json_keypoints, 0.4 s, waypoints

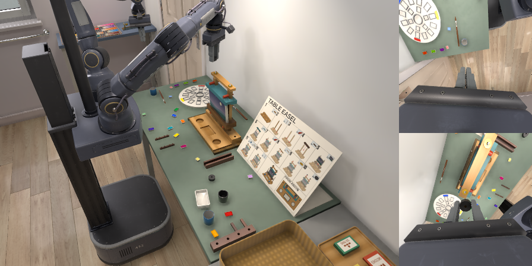R 539 -133 356, -1 1 -100, -87 -50 0, 27. L 338 333 327, 1 0 -100, -96 26 -1, 2. Base. Camera -22 -1257 911, 31 73 -62, 91 -41 -4
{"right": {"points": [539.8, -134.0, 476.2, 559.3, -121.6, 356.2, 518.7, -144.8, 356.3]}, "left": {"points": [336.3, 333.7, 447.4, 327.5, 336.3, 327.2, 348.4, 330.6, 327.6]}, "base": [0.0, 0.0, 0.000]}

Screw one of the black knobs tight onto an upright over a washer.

{"right": {"points": [542.5, -137.7, 458.9, 557.0, -129.3, 338.9, 528.2, -145.9, 338.9]}, "left": {"points": [336.2, 333.9, 447.4, 325.4, 337.0, 327.3, 350.3, 330.2, 327.6]}}
